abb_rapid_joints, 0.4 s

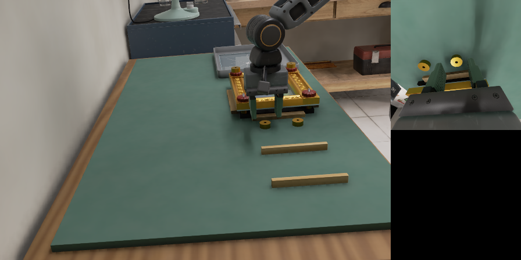R joints -29 32 91 0 57 102, 499 240 58, 0 0 -100, 96 29 0, 48. Torso joints 431. Base. Camera 359 1165 448, 30 -86 -42, -95 -29 -8
MoveAbsJ [-28.8,32.4,90.8,-0.3,56.7,101.8], vmax, fine, tool0;
g_MoveTo 47.6;
Set_torso [430.7];
Set_base [0.0,0.0,0.0];

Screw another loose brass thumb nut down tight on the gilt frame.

MoveAbsJ [-28.8,33.9,91.1,-0.3,54.8,101.3], vmax, fine, tool0;
g_MoveTo 33.6;
